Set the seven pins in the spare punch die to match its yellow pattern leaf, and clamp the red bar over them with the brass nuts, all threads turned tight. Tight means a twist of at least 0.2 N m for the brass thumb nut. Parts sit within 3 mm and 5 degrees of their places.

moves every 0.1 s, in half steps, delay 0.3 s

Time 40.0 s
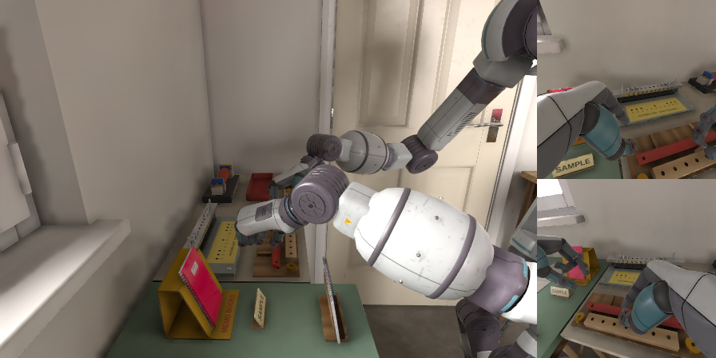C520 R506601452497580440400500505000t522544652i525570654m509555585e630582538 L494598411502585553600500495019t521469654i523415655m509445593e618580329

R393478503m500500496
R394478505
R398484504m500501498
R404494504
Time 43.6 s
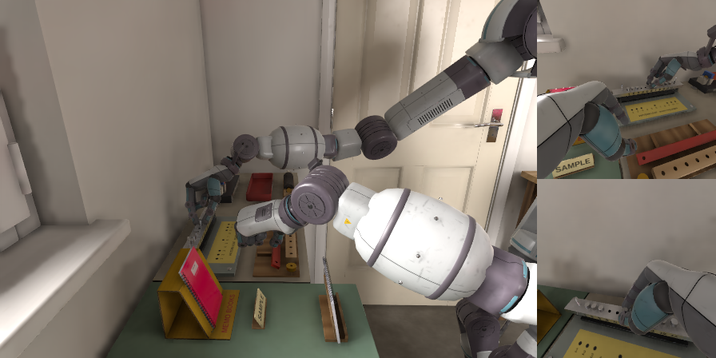C520 R449603455498580440400500504000t522543652i524570654m509556579e588561514 L494598411502585553600500495019t521469654i523415655m509445593e618580329

Rt501506498i501494498 L515508500494500493500t500502500i499498500
Rt501500500i500499500 L531518500488502487500t500505500i499495500
Rt500499500i500501500 L546528502484502477500t500509500i499492500
L557534504480502472500t500510500i499490500
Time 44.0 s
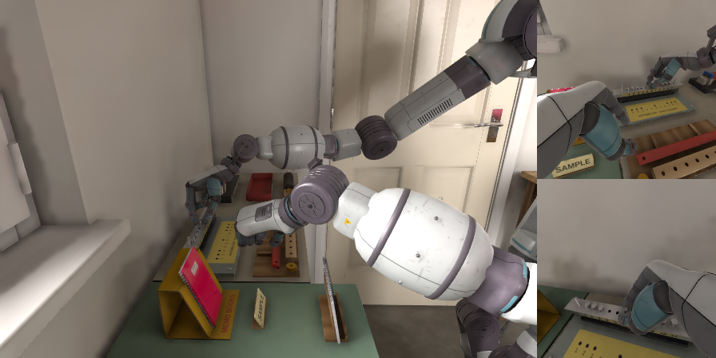C520 R449603455497580440400500505000t522543652i524570654m509556579e588561514 L494598411503585553600500495019t521469654i523415655m509445593e618580329

Rt500499500i500501500 L550532503481502476500
Rt500499500i500501500 L538524503485502481500
Rt500498500i500502500 L521512503491502488500
R500496500t500499500i500501500
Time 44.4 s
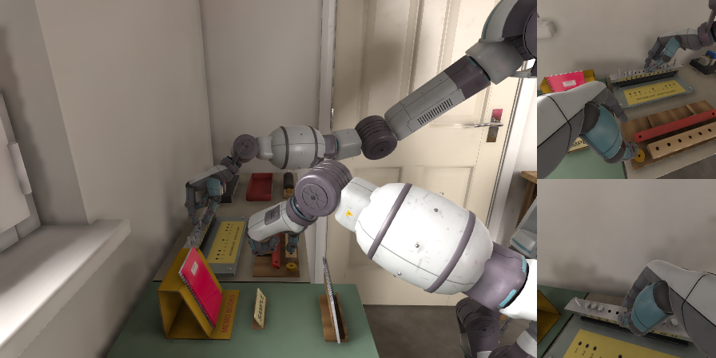C520 R449603455497580440400500505002t523542653i524572655m509556579e588561514 L505604411518589542598483495033t521478654i522405655m509445593e617579328

R502478506t499496500i499506500m500500502
R507458513t499495500i499507500m500496505
R538446513m500500507
R575452511t500499500i500502500m500500505
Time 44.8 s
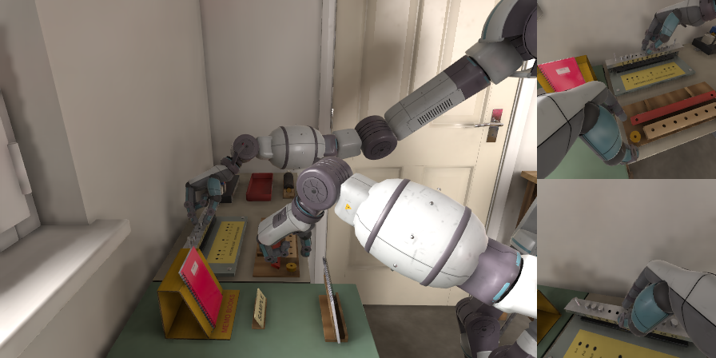C520 R449603455497580440400500505004t522540653i524574655m509556579e588561515 L509607411524590537597476496036t521481654i521403655m509445593e616578328

R598472520503498497500t500497500i500503500m500503506
R602490533505498495500t500494500i499506500m500500507
R597512545509498494500t500490501i499510500
R592530552512498491500t500489501i498511500m500499504
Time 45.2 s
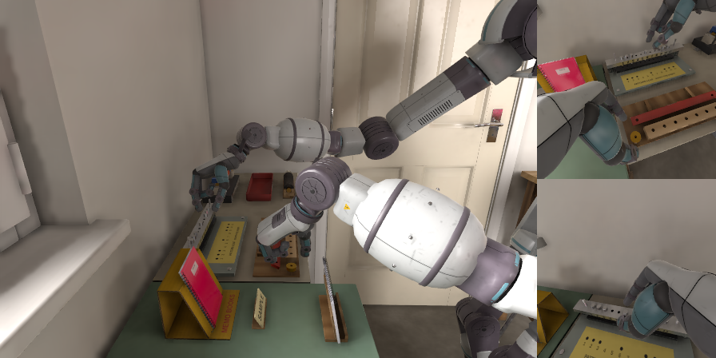C520 R459593458497580441400500505011t522536653i523580655m509555586e598566526 L509607411524590537597476496036t521481654i521403655m509445593e616578328

R589534555512498489500t500488500i499511500
R587532558512498491500i499508500e563500568
R589532557512496491500
R590532559514496490500t500498500
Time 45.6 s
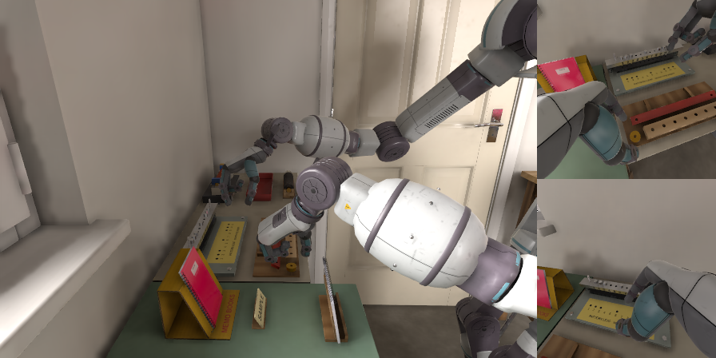C520 R480596468500585447400504505027t522525654i522591655m509554592e613571540 L509607411524590537597476496036t521481654i521403655m509445593e616578328

R589534557514498490500
R584532554512498491500
R570528546510498491500
R550520532508498492500
